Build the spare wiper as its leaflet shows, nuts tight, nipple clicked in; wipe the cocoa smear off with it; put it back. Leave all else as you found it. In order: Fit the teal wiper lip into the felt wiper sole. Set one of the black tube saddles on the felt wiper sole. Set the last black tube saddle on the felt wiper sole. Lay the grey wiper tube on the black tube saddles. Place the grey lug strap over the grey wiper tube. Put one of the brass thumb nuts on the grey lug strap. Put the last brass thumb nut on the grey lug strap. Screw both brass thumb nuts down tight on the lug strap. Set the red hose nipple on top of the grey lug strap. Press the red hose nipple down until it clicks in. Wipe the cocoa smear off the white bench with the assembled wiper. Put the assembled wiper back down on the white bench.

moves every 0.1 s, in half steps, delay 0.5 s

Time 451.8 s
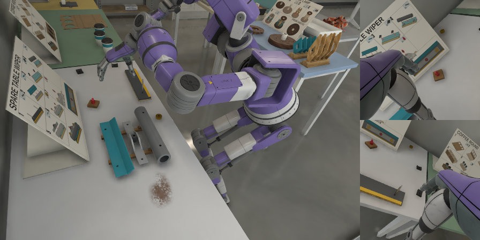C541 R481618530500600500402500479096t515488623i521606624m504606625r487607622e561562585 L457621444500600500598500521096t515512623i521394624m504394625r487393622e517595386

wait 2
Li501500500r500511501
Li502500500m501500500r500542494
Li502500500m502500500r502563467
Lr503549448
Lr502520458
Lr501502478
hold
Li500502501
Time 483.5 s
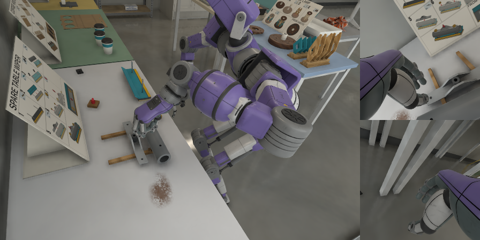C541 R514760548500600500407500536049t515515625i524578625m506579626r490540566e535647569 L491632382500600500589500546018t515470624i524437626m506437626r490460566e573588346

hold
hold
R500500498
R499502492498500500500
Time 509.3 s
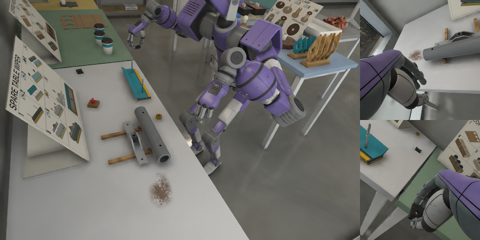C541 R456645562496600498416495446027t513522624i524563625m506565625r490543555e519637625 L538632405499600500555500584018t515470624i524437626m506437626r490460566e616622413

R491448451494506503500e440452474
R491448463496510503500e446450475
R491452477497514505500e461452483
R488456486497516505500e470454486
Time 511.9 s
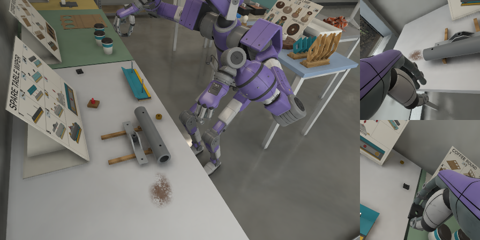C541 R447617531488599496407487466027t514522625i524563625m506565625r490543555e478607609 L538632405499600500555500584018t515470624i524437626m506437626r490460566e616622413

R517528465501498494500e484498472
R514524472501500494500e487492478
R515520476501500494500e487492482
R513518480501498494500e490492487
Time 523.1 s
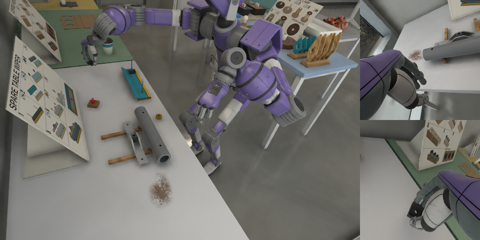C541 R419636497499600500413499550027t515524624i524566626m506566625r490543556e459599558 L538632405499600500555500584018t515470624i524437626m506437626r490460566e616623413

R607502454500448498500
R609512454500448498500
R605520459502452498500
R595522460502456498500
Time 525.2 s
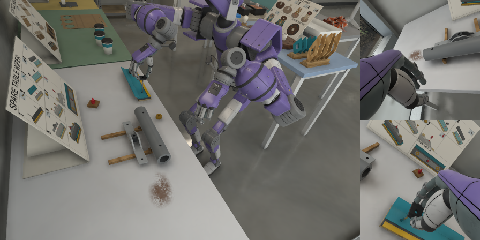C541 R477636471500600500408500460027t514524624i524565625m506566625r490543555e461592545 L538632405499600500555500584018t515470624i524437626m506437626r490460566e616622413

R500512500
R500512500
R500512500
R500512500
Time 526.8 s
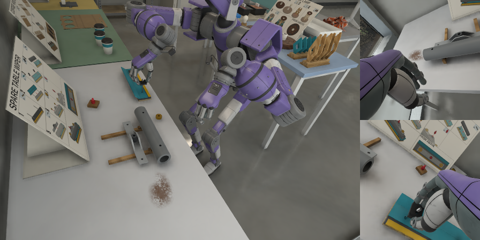C541 R477644471500600500408500460027t514524624i523565626m506566625r490543555e461596545 L538632405499600500555500584018t515470624i524437626m506437626r490460566e616622413

R500500500
hold
Rt501513497i499493498m500494498 L496500501500502500500t500503500i500497500m500497500
R500500500500498500500t500504499i500497499m500498499 L478502499496508503500t500508500i500492500m500491500e495494497
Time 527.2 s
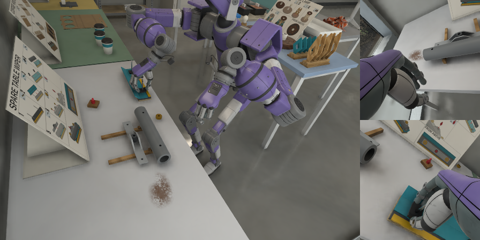C541 R477653471500600500408500460027t516524624i524566626m506566625r490543555e461601545 L538632405499600500555500584018t515470624i524437626m506437626r490460566e616622413

Rt500499500i500501500m500501500 L453504497493516507500t500513500i500487500m500486500e489492495
Rt500499500m500501500 L427504496490526512500t500516500i500484500m500484500e471508498
Rt500499500i500502500m500502500 L404506495488536516500e456520500
Rt500498500i500503500m500502500 L390508493486540516500e446532504
R500496500t500497500i500503500m500503500 L386508494484542518500e443534508
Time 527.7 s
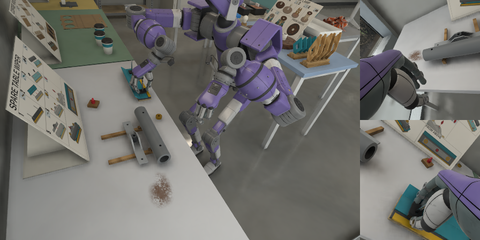C541 R477654471500600500408500460028t515523624i524566626m506566625r490543555e461601545 L536632405498600499557502582025t515473624i524433626m506433626r490460566e615622413

R498476500t500498500m500504500 L390508493484540518500
R500454500t500501500i500503500r500499502 L402510494484536516500
R500430500i500503500m500502500r500498506e500460502 L433518495490526514500
R499416504r500497506e503450504 L463528497495514509500
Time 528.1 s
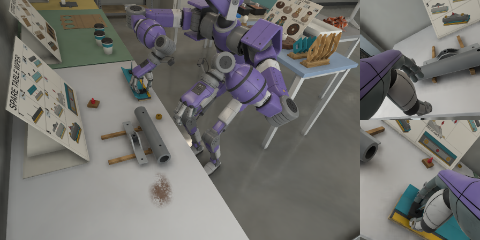C541 R477654471500600500409500459033t515520624i524569626m506568625r490543555e461601545 L513633403486599492577516562056t515489624i524418626m506418626r490460566e606625413

R486416518r500498506e499456524 L486522500
R471424536i500500499r500499505e497466549
R450438560e495476581
R436450578r500500502e498488601
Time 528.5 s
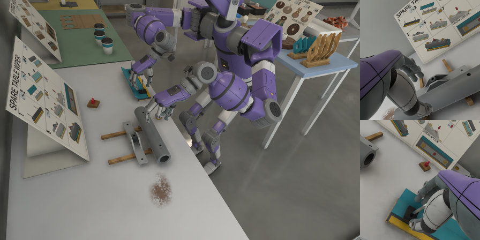C541 R477644471500600500409500459037t515520624i524572626m506572625r490542558e461596546 L496635402475596488586528543057t515489624i524417626m506417626r490460566e596630415

R433458582e505498606
R431460583e513500605
R433462580e518502598
R440464575e521502580
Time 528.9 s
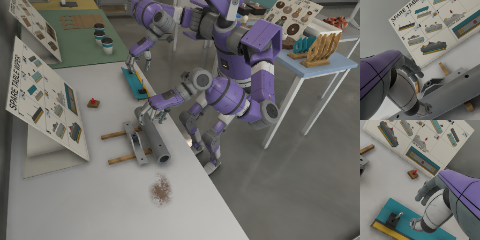C541 R471628478500600500409500459037t515521624i524573625m506572625r490540565e460588557 L494638402473596488587529541057t515489624i524417626m506417626r490460566e596632415

R454470559500502500500
R467480539
R482492519
hold
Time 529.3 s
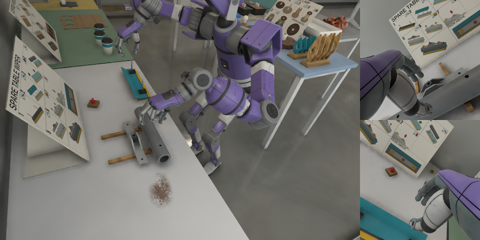C541 R454618498500600500409500459037t515521624i524573625m506572625r490540566e463588579 L494638402473596488586530541057t515489624i524417626m506417626r490460566e596632415

hold
hold
L500520500
L500540500
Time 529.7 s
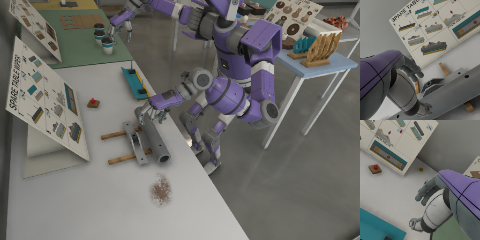C541 R449614506500600500408500460037t515521624i524573625m506572625r490540566e466589588 L494638402473596488586530541057t515489624i524417626m506417626r490460566e596632415

L500546500
L500544500
L500540500498500500500
L500534500
L500520500
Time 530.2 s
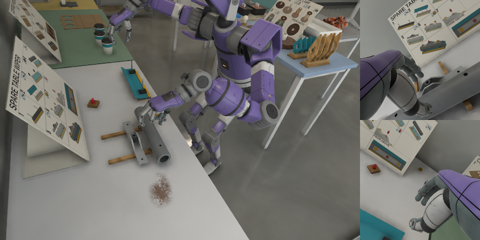C541 R448614506500600500408500460037t515521624i524573625m506572625r490540566e466589588 L494642402473596488586529541057t515489624i524417626m506417626r490460566e597633416

hold
hold
hold
Lt500493500i500505500m500505500
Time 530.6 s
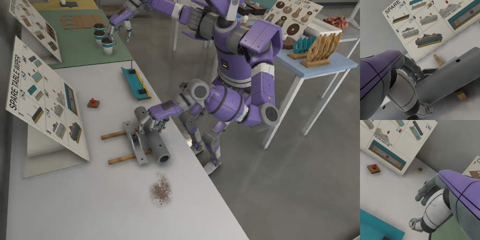C541 R448614506500600500408500460037t515521624i524573625m506572625r490540566e466589588 L494651402473595487586530540057t515489624i524417626m506417626r490460566e599637418

hold
Li500505500m500506500
Lt500501500i500502500m500501500
Lt501493499i499504499m500504498
Lt501484498i499507499m500508498r500500497
Lt502477495i499510498m500510497
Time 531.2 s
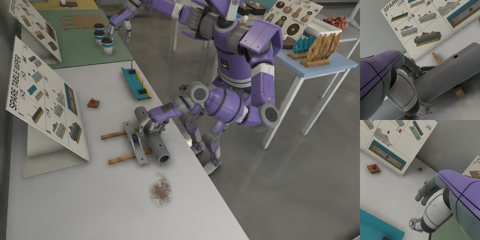C541 R448614506500600500408500460037t515521624i524573625m506572625r490540566e466589588 L494652402473595487586530540051t515486624i524420626m506420626r490460566e599638418

Lt502478496r500500497
Lt501478496i499511499m500511498r500500497
hold
Lr500499497
hold
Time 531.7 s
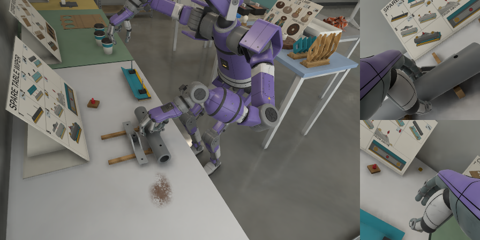C541 R448614506500600500408500460037t515521624i524573625m506572625r490540566e466589588 L494652402473595487586530540046t515484624i524423625m506423625r490460564e599638418

Li499511498m500511497r500499497
R488502498 L497490505
R465506493 L491470509
R439512486 L472458530r500499499
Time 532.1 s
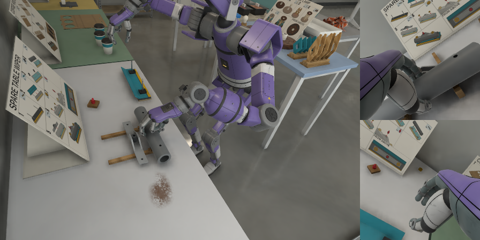C541 R448614506500600500408500460037t515521624i524573625m506572625r490540566e466589588 L494652402473595487586530540045t515483624i524423626m506422626r490459559e599638418

R419516483 L446462560
R404518481 L427472583500502500500e411498515
R398520480 L418474591e402494522
R400518480 L422474592e401492528
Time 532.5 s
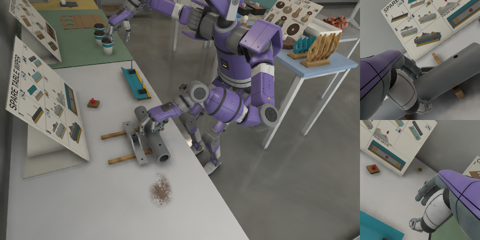C541 R445615505500600500408500460037t515521624i524573625m506572625r490540566e466589588 L493649403473595487586530540045t515483624i524423625m506423626r489458557e598637418

R404518479 L426474593e404492534
R415516482 L434474600e409490539
R435512485 L447474607e417488544
R460506492 L462474613500502500500e428488547
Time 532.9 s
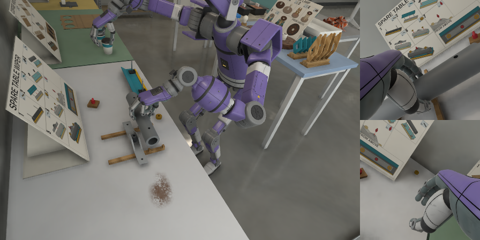C541 R426619501501600500408501460037t515521624i524573625m506572625r490540566e463591582 L479643419473595487587530540045t514483624i524423625m506423626r489457556e580636421

R483502496 L476474615e434490548
L486474617e440490549
L495474622e441488555
L499476617e445482554
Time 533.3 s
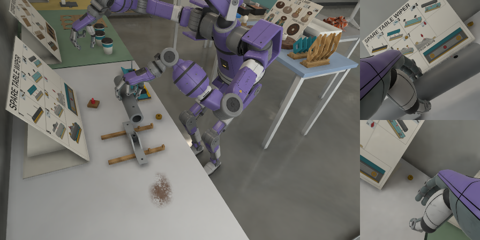C541 R408622497501600500408501460037t515521624i524573625m506572625r490540566e461592574 L465637441473595487587530540045t514483624i524423625m506423626r489457556e560634430

L501476617500502500500e446462544
L500484597e457450526
L499498567e474458514
L501504536t503478495m499511497r500499499e487476506
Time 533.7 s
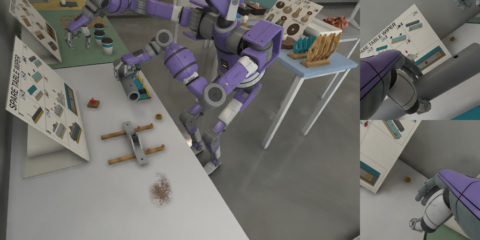C541 R405622497500600500408500460037t515521624i524573625m506572625r490540566e461592573 L461632466473595487587530539045t514483624i524423625m506423626r489457556e547632441

Le496490501
L500500502
hold
hold
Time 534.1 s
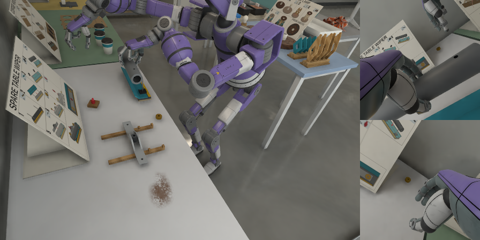C541 R405622497500600500408500460037t515521624i524573625m506572625r490540566e461592573 L461629487473595487587530539045t514483624i524423625m506423626r489457556e538623448

L515504506500502502500e505494489
L530508512e509486479
L536510513498502502500e509482477
L532508514t500478495e505480481
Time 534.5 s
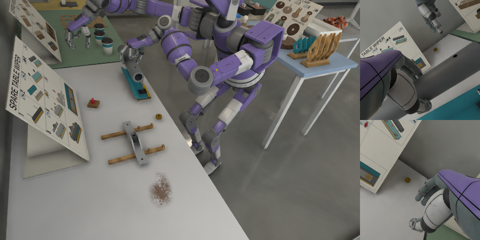C541 R405622497500600500408500460037t515521624i524573625m506572625r490540566e461592573 L461630489473595487587530539045t516483624i524423625m506423625r489456555e537622448

L519506507e503486490
hold
hold
hold
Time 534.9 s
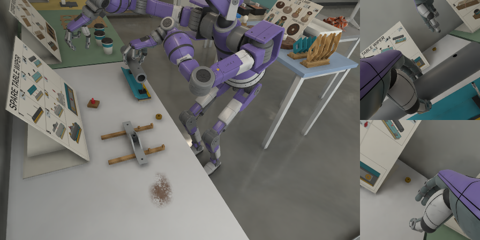C541 R405622497500600500408500460037t515521624i524573625m506572625r490540566e461592573 L466631491471595487587532537045t516483624i524423625m506423625r489456555e538620445

L500500500
L500506502
L500510500
L500510500
L500510500
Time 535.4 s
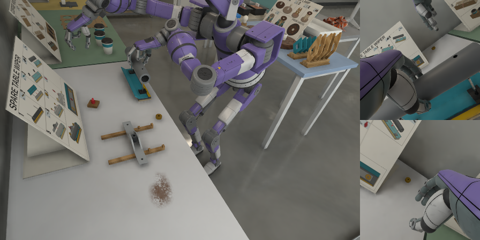C541 R405622497500600500408500460037t515521624i524573625m506572625r490540566e461592573 L469632491471595487587531537045t515483624i524423625m506423625r489456555e539618443

L500510500
L502510500
L502510500
L500510500
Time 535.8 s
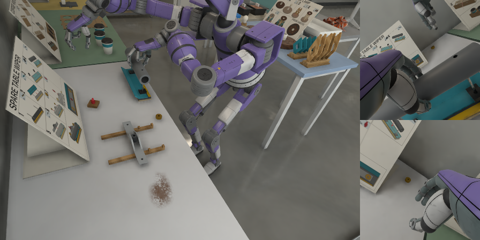C541 R405622497500600500408500460037t515521624i524573625m506572625r490540566e461592573 L469634492471595487587531537045t515483624i524423625m506423625r489456555e539619443

L500510500
L500510500
L500510500
L500510500
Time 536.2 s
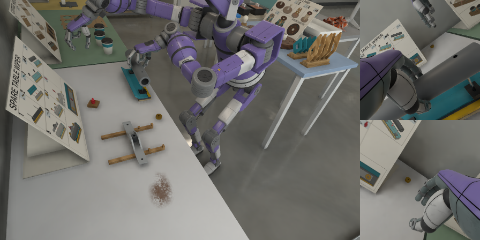C541 R405622497500600500408500460037t515521624i524573625m506572625r490540566e461592573 L469636492471595487587531537045t515483624i524423625m506423625r489456555e540621443

L500510500
L500510500
L500510500
L500510500
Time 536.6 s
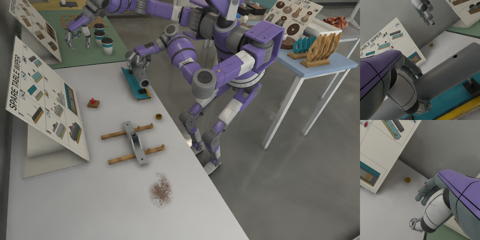C541 R405622497500600500408500460037t515521624i524573625m506572625r490540566e461592573 L469639492471595487587531537045t515483624i524423625m506423625r489456555e540622443

L502510500
L502510500
L500510502
L500510502
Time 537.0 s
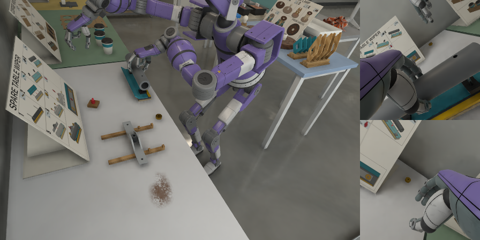C541 R405622497500600500408500460037t515521624i524573625m506572625r490540566e461592573 L469641492471595487587531537045t515483624i524423625m506423625r489456555e541624443

L500510500
L500510500e503500495
L500510500e501498496
L500510500
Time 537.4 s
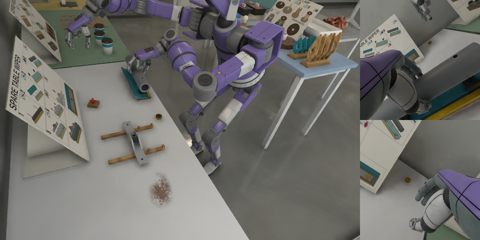C541 R405622497500600500408500460037t515521624i524573625m506572625r490540566e461592573 L469644491471595487587531537045t515483624i524423625m506423625r489456555e542625443

L500510500
L500510500
L500510500
L500508500
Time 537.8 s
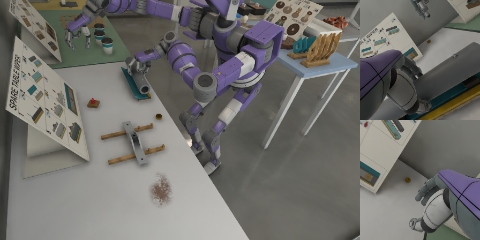C541 R405622497500600500408500460037t515521624i524573625m506572625r490540566e461592573 L469646492471595487587531537045t515483624i523423625m506423625r489456555e542625443

hold
hold
Lt500489499i500505500m500506499
Lt500501500i500501500m500501500
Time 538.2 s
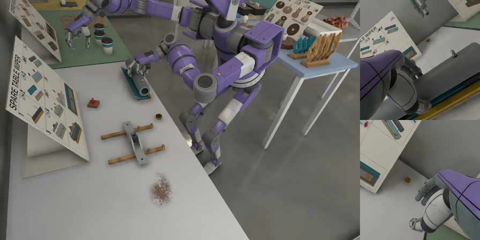C541 R405622497500600500408500460037t515521624i524573625m506572625r490540566e461592573 L469649492471595487587531537045t515483624i523423625m506423625r489456555e542627443

Li500499500m500499500
Lt500501500i500498500m500498500
Lt500501500i500498500m500498500
L500498500t500502500i500497500m500498500
L500478500t500504500i500497500m500497500
L500452500i500499500m500498500r500502504
L501428496502500498500r500502506
L501414490r501503506e485450494
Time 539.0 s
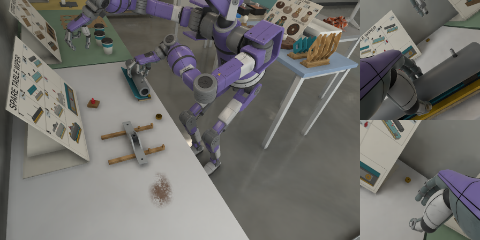C541 R405622497500600500408500460037t515521624i524573625m506572625r490540566e461592573 L469649492471595487587531537051t515485624i524420626m506420626r489456555e542627443

L503416467501500496500r500501505e498434474
L506426441503500493500r500501504e517416451
L508458414503500492500r500500503e541434436
L510490398505498491500e557474435
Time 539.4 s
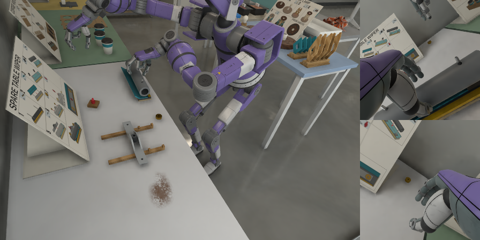C541 R405622497500600500408500460037t515521624i524573625m506572625r490540566e461592573 L469640491472595488588531537056t514489624i524418626m506418626r490458559e541623443

L510510387505498491500r500500501e566502440
L512518383505500489500e567516448
L514522383505500489500e564524456
L512522387505498491500
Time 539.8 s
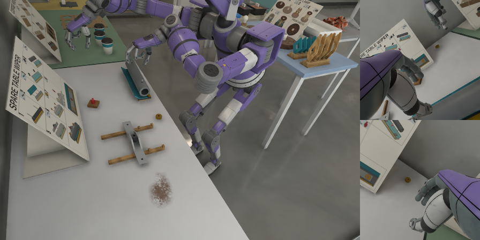C541 R405622497500600500408500460037t515521624i524573625m506572625r490540566e461592573 L470625479476596489589526538056t515489624i524418626m506418626r490460565e544608434

L510522385503498492500
L512522383503498492500
L512522383505498491500
L512522385505498491500
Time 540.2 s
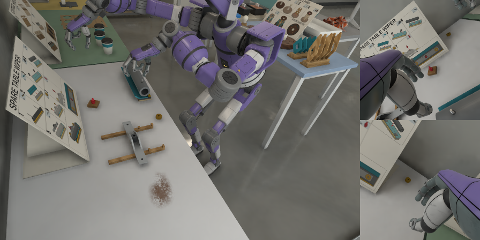C541 R405623497500600500408500460037t515521624i524573625m506572625r490540566e461592573 L473629455484598493590518539056t515489624i524418626m506418626r490460566e558611422

L512520385503498492500e532490485
L512522385503500492500e523492491
L510520389503500492500e510496497
L510522400503498492500e502496500
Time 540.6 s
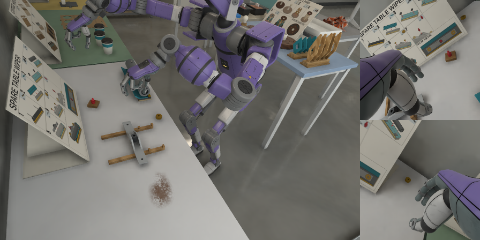C541 R405622497500600500408500460037t515521624i524573625m506572625r490540566e461592573 L475633430490599496591510541056t515489624i524418626m506418626r490460566e569613416

L508526430
L503530463502498498500
L502522488
L500508498
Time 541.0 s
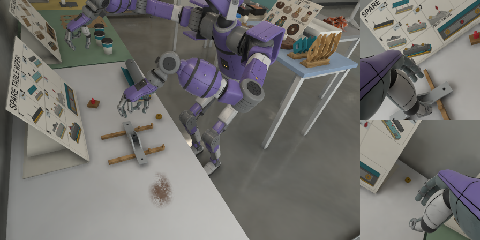C541 R405622497500600500408500460037t515521624i524573625m506572625r490540566e461592573 L478639402498600499591502541056t515489624i524418626m506418626r490460566e574611414

L500502500498500500500
hold
L500504502t500497500i500503500m501503500
L500520502t500495500i500505500m501505500
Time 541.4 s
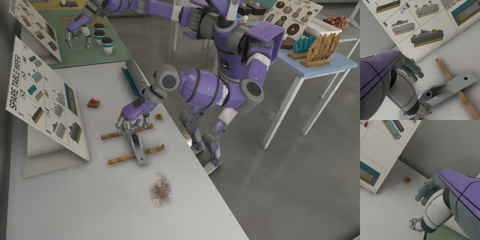C541 R405622497500600500408500460037t515521624i524573625m506572625r490540566e461592573 L479644395500600501591500542056t515489624i524418626m506418626r490460566e573612415

L498540500
L498546500t501494499m500503499
L500540500t500499500m500501500
L500522500t500496499i500503499m500503499
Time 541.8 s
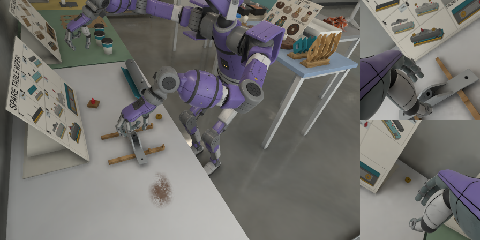C541 R405622497500600500408500460037t515521624i524573625m506572625r490540566e461592573 L479644395500600500591500542055t515488624i524419626m506418626r490460566e574613415

Lt500501501i500501500m499500500
Li500499500
Lm500499500
Lt500497500i500503500m500503500
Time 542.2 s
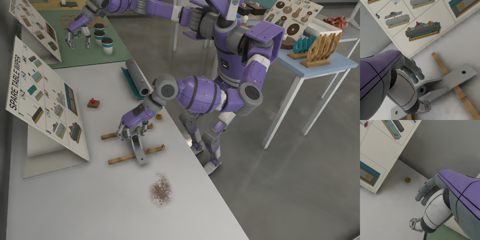C541 R405622497500600500408500460037t515521624i524573625m506572625r490540566e461592573 L479653395500600500591500542045t515482624i524423626m507423625r490460566e574617415

Lt500494500i500505500m500505500
Li500505500
Lt500495500i500505500m500504500
Lt500495500i500505500m500504500
Lt500495500i500505500m500504500
Lt500499499i500501500m500504500
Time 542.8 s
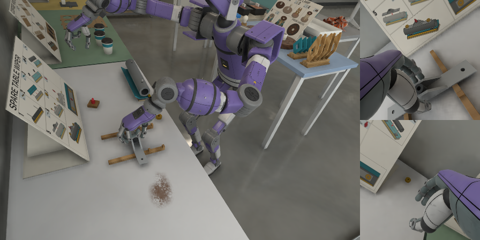C541 R405622497500600500408500460037t515521624i524573625m506572625r490540566e461592573 L479654395500600500591500542042t515482625i524425625m506425625r490460566e574617415

Lt500495499i500502500m500501500
Lt501486496i499506498m500504498r500500498
Lt502478494i499510497m500508497r500500497
Lt502477493i499511497m500510496r500500497
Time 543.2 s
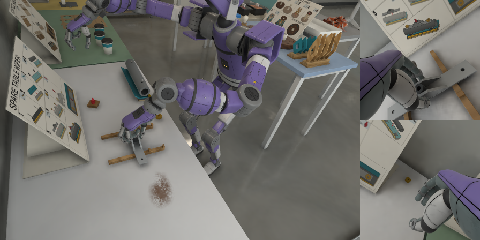C541 R405622497500600500408500460037t515521624i524573625m506572625r490540566e461592573 L479653395500600500591500542030t515476625i524431626m506430625r490460566e574617415

Lt502479494r500500497
Lr500500497
Li498511497r500500497
Lr500499497
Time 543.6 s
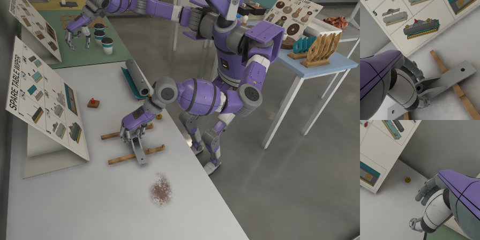C541 R405622497500600500408500460037t515521624i524573625m506572625r490540566e461592573 L479653395500600500591500542028t515474624i524432625m506431625r490460565e574617415

L500496502
L500478502
L499456510r500499498
L493448539e493474497
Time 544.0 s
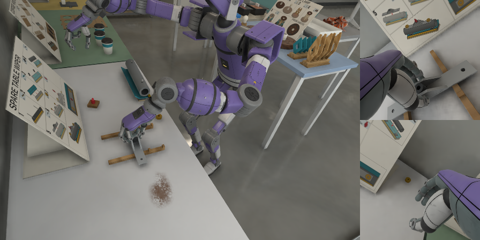C541 R405622497500600500408500460037t515521624i524573625m506572625r490540566e461592573 L479654395500600500591500542027t515474624i524432625m506432625r490460560e574617415

L486448573
L482458598500502500500r500499499
L481468610
L480474612
